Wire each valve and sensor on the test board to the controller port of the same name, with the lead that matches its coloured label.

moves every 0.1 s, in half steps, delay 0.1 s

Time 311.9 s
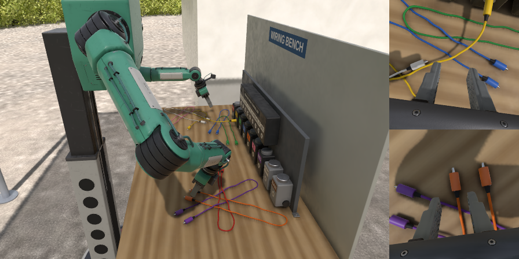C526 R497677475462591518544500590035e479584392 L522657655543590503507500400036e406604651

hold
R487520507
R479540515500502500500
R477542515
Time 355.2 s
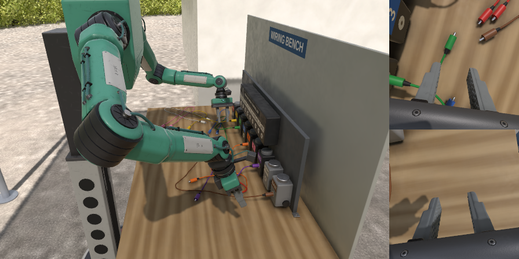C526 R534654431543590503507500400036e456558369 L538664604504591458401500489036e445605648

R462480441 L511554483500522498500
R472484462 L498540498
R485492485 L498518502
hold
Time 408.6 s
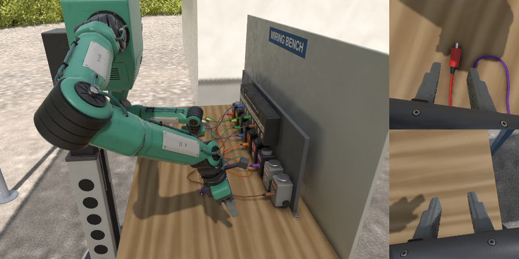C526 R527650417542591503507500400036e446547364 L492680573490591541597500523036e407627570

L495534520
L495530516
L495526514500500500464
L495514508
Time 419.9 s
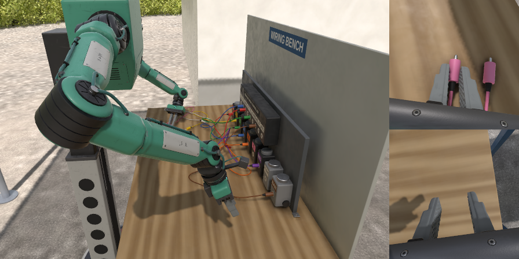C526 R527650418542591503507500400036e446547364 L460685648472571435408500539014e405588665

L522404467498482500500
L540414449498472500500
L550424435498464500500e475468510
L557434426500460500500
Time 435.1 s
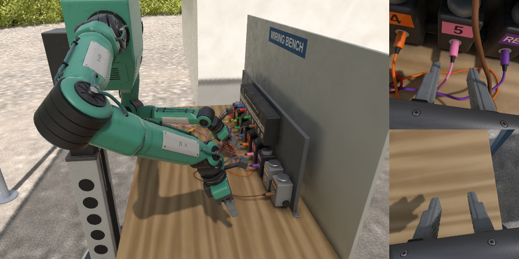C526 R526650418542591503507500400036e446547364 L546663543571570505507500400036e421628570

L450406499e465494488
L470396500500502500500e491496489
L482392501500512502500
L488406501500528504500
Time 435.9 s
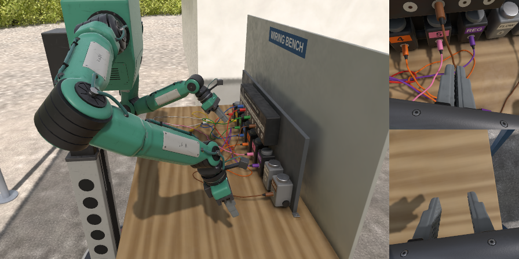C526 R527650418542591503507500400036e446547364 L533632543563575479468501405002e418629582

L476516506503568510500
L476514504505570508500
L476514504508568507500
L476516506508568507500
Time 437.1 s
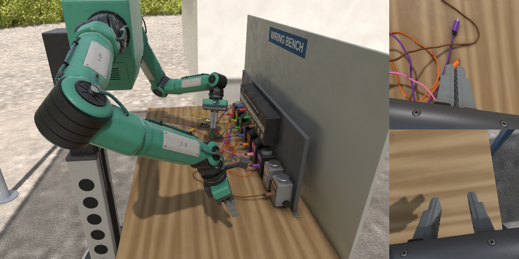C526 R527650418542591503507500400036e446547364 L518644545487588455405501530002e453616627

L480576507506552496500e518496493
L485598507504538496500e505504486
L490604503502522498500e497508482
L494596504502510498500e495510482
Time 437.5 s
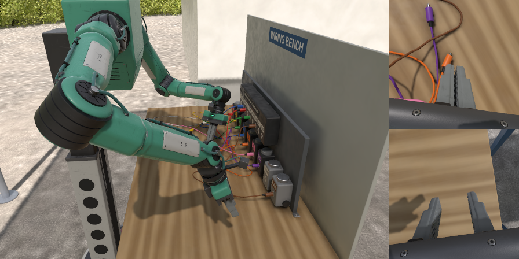C526 R527650418542591503507500400036e446547364 L514662546474590466421500561002e458615626

L496576502500504498500
L498552502
L498524502
hold
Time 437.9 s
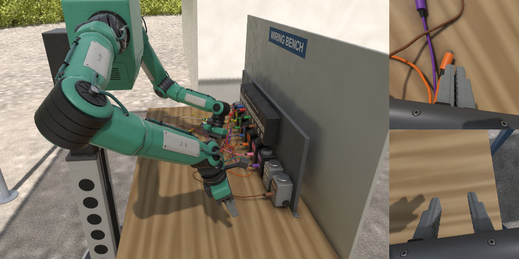C526 R527650418542591503507500400036e446547364 L514677546473591467423500564002e456617623

hold
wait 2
L500498502500500500526
hold
hold
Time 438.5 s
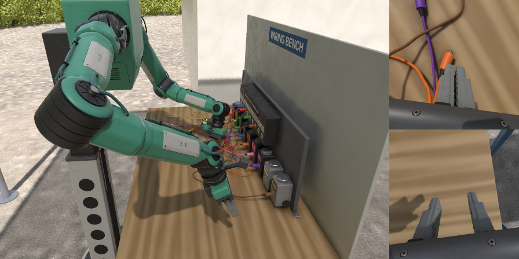C526 R527650418542591503507500400036e446547364 L514677546474591467423501563006e456617623

hold
L498500500502502498500
L498504498511506493500
L500508494517512485500
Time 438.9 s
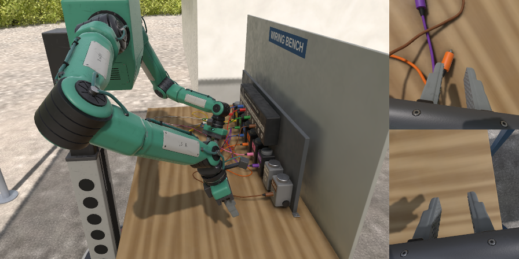C526 R527650418542591503507500400036e446547364 L514677546474591468423500564028e457617623

L503512492519516481500
L503514492521516479500
L503512492521514479500
L500514494517514481500
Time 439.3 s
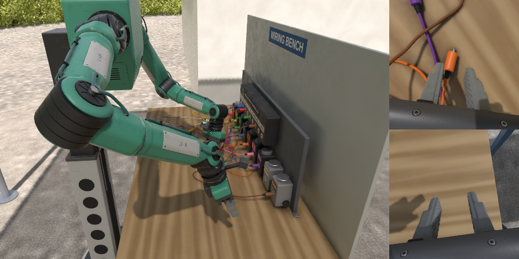C526 R527650418542591503507500400036e446547364 L515680544483597484430500572028e459617620

L498518496513512485500
L498522498509508489500
L498526498
L498526500502500498500
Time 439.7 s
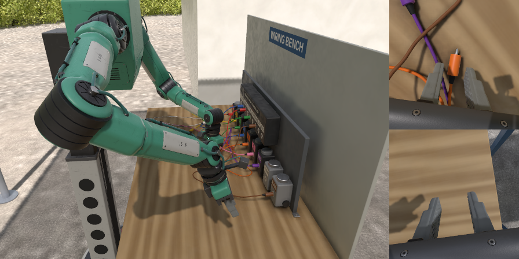C526 R527650418542591503507500400036e446547364 L515684543494600495436500577028e461617618

L498514502
hold
L498498502500500500472
hold
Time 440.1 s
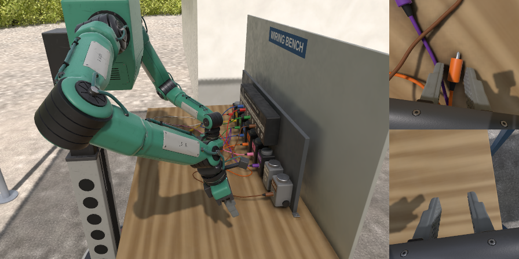C526 R527650418542591503507500400036e446547364 L515687543495600496436500577028e460618617

hold
hold
hold
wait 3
L498498504
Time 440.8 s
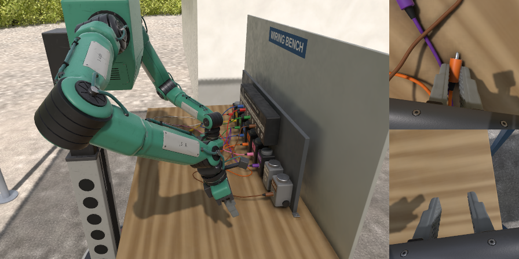C526 R527650418542591503507500400036e446547364 L515687543495600496436499577014e460618617

hold
hold
L496472502
L498442500498498500500
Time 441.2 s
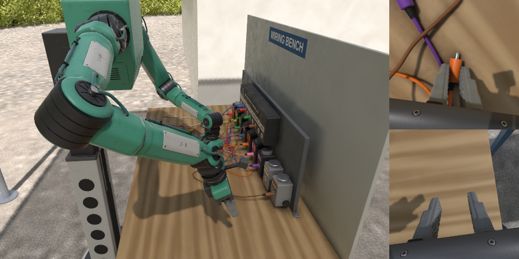C526 R527650418542591503507500400036e446547364 L515687543494600496436499577014e460618617

L500416498498490500500
L500402496498478502500
L503402492496460504500e499504490
L505410490494446506500e491512479
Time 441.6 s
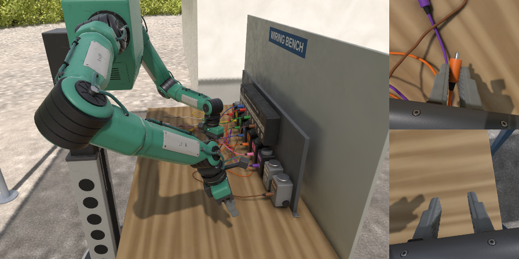C526 R527650418542591503507500400036e446547364 L515668542495600494427500569014e461616620

L505420488494438506500
L507430488492436503500
L511440489492436503500
L513446489492436501500
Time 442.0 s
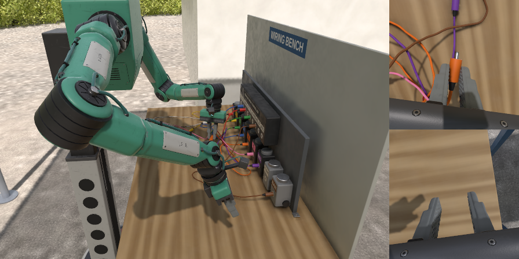C526 R527650418542591503507500400036e446547364 L517651539496599485404500529014e459619615

L515450489492438499500
L517454489492436499500e479516456
L521462489490436497500e477518450
L523468489490436495500
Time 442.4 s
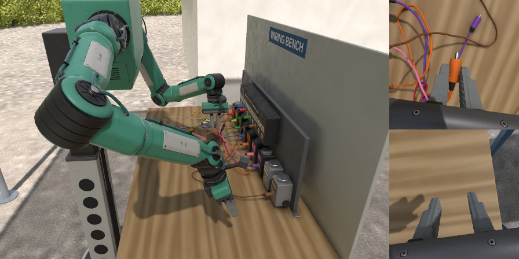C526 R527649418542591503507500400036e446547364 L521641537504598478402500481014e455622607

L525474492492436495500
L529478492492436495500
L531486490492438493500
L533490490495438492500
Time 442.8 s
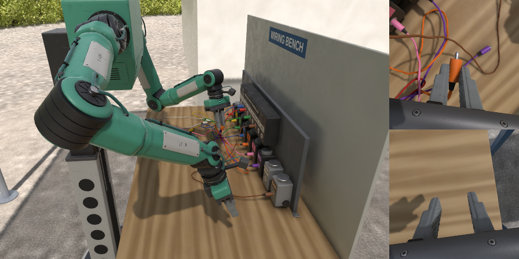C526 R527650418542591503507500400036e446547364 L527636535518596477422500438014e450625597

L535494490495436492500
L535496492495436492500
L537498492497436490500
L539500493499436490500
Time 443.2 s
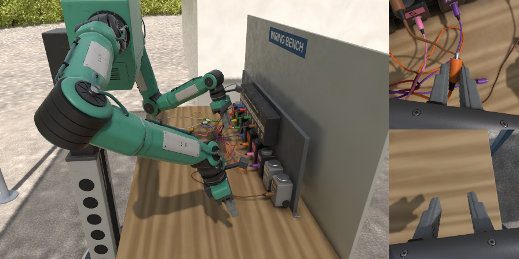C526 R527650418542591503507500400036e446547364 L536636533532593485460500408014e447627585

L545502493499442490500
L551506493499450492500
L556510498500464494500
L560514502500478496500e552484499
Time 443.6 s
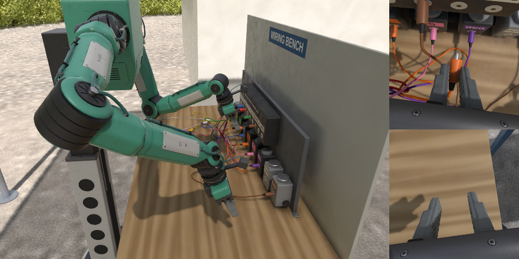C526 R527650417542591503507500400036e446547364 L546637531541591500500500400014e448626573

L556516506500490496500e555486518
L544514507
L524506504
hold
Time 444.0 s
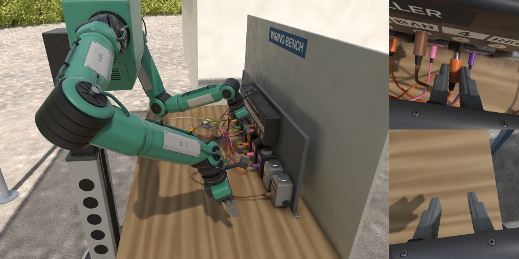C526 R527650418542591503507500400036e446547364 L558641532542591503507501400014e458623573

hold
hold
hold
hold
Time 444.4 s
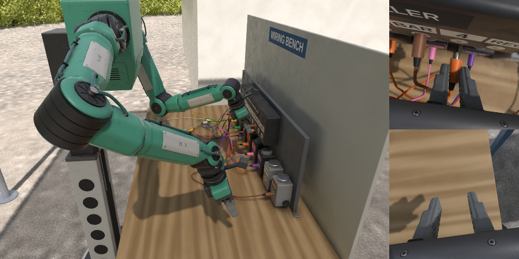C526 R526650417542591503507500400036e446547364 L558641531543590503507500400014e458623573

hold
L498498502
L502498502500498504500
L510498501499498510500
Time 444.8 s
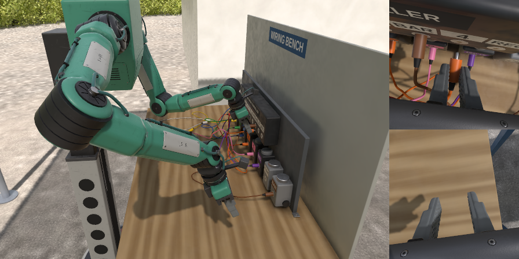C526 R527650418542591503507500400036e446547364 L558641532542591503507501400014e458623573

L514498501499500512500
L514500503
L514498503
L514496503
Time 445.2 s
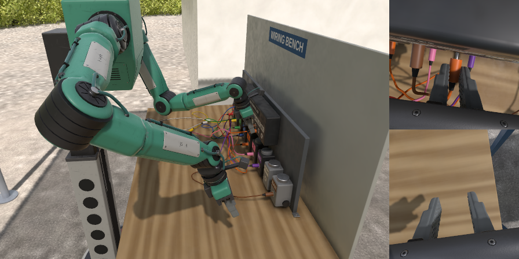C526 R527650418542591503507500400036e446547364 L561641532536593503507501400014e463620571

L522494503498500498500
L534496504
L536498504
L530498504
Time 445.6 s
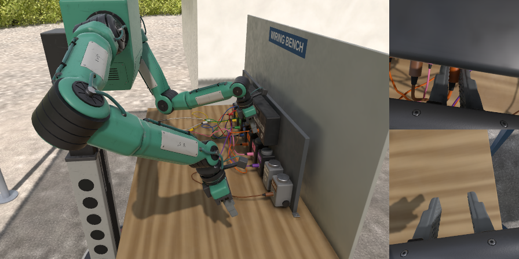C526 R526649418542591503507500400036e446547364 L564641532534594503507500400015e466619571

L526496504
L518498503
L510498503
L500498502
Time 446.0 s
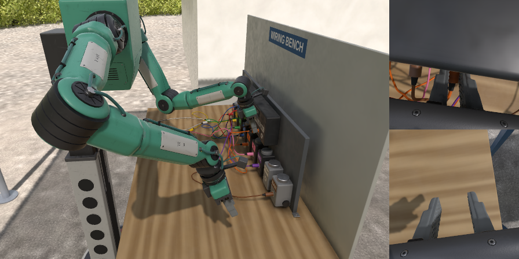C526 R526649418542591503507500400036e446547364 L564641532534594503507501400014e467618570

L494498502
hold
hold
hold
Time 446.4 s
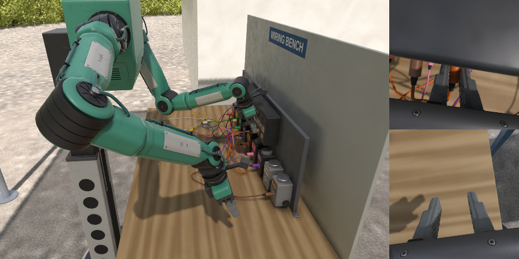C526 R527650418542591503507500400036e446547364 L564641532536593503507500400014e465619571

hold
L496498502500500500522
hold
hold
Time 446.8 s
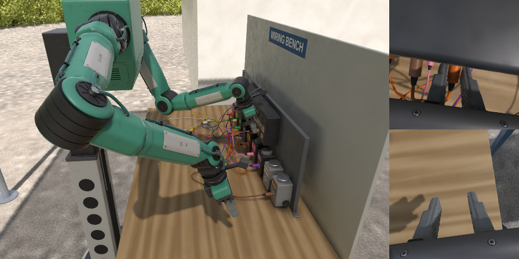C526 R527650418542591503507500400036e446547364 L564641532536593503507500400029e465620571

hold
L490486501
L474462500e507498518
L454446495500508502470e508500535
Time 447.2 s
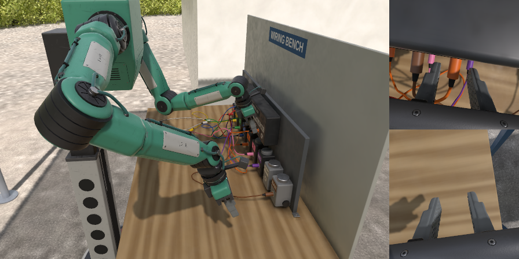C526 R527650418542591503507500400036e446547364 L562639532536593503507500400036e464620571

L438442492500526504500
L433460488501544508500
L441490484501558512500
L451512483503564514500
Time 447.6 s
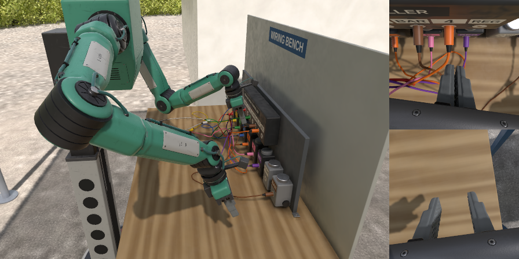C526 R526650418542591503507500400036e446547364 L550629529533594495484501401002e464621578

L455520485505566514500
L455520483505568512500
L453520483507568513500
L453520485509566511500
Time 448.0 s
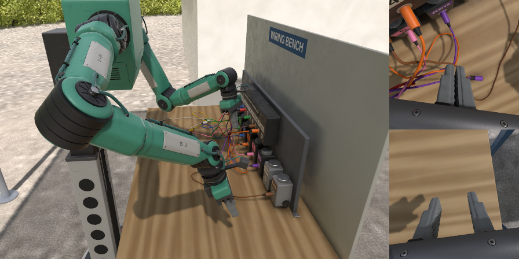C526 R527650418542591503507500400036e446547364 L540633525519597486438501422002e465621585

L455520485509566509500
L455520485509566509500
L455518483512566507500
L457520483512566505500
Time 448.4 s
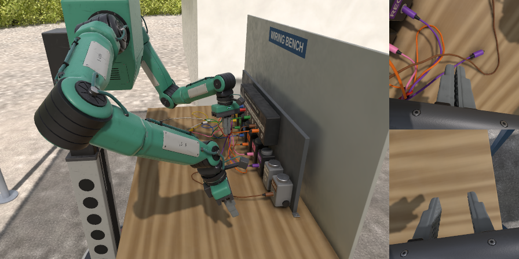C526 R527650418542591503507500400036e446547364 L530638521506599488408501462002e468619591

L457522485512564505500
L455528485512566503500
L455536483512566501500
L455552485512564499500
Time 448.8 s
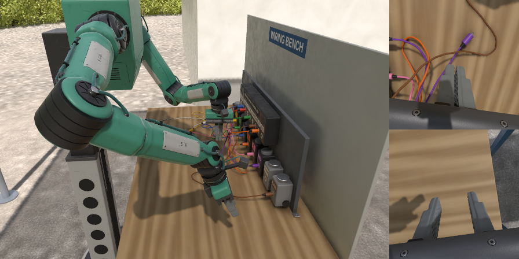C526 R527650418542591503507500400036e446547364 L521644517500600497401500511002e473616594

L457570485510562497500
L465586488508552497500
L474592492506538496500
L484584497502522498500
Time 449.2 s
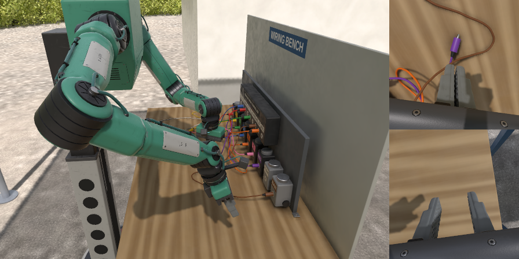C526 R527650418542591503507500400036e446547364 L513661513502600504414500551002e474615596

L492566499500510500500
L496542502
L498516502
hold
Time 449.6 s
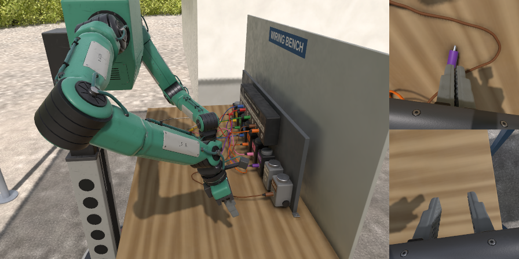C526 R527650418542591503507500400036e446547364 L512674513503600505418499557002e472616595

hold
hold
L498498500500500498526
hold
hold
